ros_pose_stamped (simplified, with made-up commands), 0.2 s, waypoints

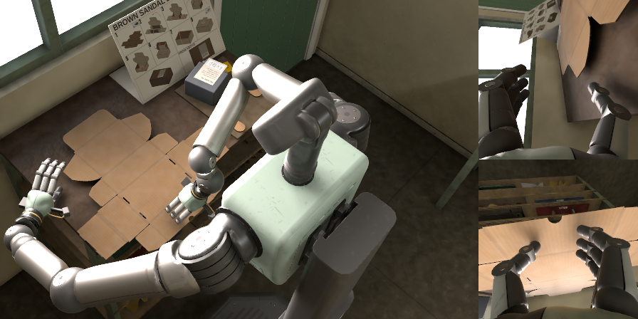R 395 -5 855, 34 10 -93, -2 100 10, 59, tips 0 -39 145, 23 38 147, 0 38 147, -23 38 147. L 710 221 921, 48 -86 -15, -6 14 -99, 100, tips 0 60 145, 23 -58 147, 0 -58 147, -23 -58 147. Base. Camera -224 608 2348, 34 -47 -81, -74 -67 8
right_pose: {position: {x: 0.3947, y: -0.0051, z: 0.8549}, orientation: {x: -0.002, y: 0.983, z: 0.050, w: 0.175}}
right_gripper: {position: 0.0589}
right_thumb: {thumb_x: 0.0000, thumb_y: -0.0390, thumb_z: 0.1448}
right_index: {index_x: 0.0230, index_y: 0.0376, index_z: 0.1465}
right_middle: {middle_x: 0.0000, middle_y: 0.0376, middle_z: 0.1465}
right_ring: {ring_x: -0.0230, ring_y: 0.0376, ring_z: 0.1465}
left_pose: {position: {x: 0.7102, y: 0.2209, z: 0.9206}, orientation: {x: -0.187, y: 0.736, z: -0.629, w: 0.167}}
left_gripper: {position: 0.0999}
left_thumb: {thumb_x: 0.0000, thumb_y: 0.0600, thumb_z: 0.1451}
left_index: {index_x: 0.0230, index_y: -0.0577, index_z: 0.1470}
left_middle: {middle_x: 0.0000, middle_y: -0.0577, middle_z: 0.1470}
left_ring: {ring_x: -0.0230, ring_y: -0.0577, ring_z: 0.1470}
base: {forward: 0.0000, left: 0.0000, turn_left: 0.000}

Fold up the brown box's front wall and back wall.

right_pose: {position: {x: 0.3948, y: -0.0041, z: 0.8400}, orientation: {x: -0.002, y: 0.983, z: 0.050, w: 0.175}}
right_gripper: {position: 0.0595}
right_thumb: {thumb_x: 0.0000, thumb_y: -0.0394, thumb_z: 0.1451}
right_index: {index_x: 0.0230, index_y: 0.0379, index_z: 0.1466}
right_middle: {middle_x: 0.0000, middle_y: 0.0379, middle_z: 0.1466}
right_ring: {ring_x: -0.0230, ring_y: 0.0379, ring_z: 0.1466}
left_pose: {position: {x: 0.7126, y: 0.2081, z: 0.9169}, orientation: {x: -0.192, y: 0.739, z: -0.625, w: 0.162}}
left_gripper: {position: 0.1000}
left_thumb: {thumb_x: 0.0000, thumb_y: 0.0599, thumb_z: 0.1452}
left_index: {index_x: 0.0230, index_y: -0.0580, index_z: 0.1469}
left_middle: {middle_x: 0.0000, middle_y: -0.0580, middle_z: 0.1469}
left_ring: {ring_x: -0.0230, ring_y: -0.0580, ring_z: 0.1469}
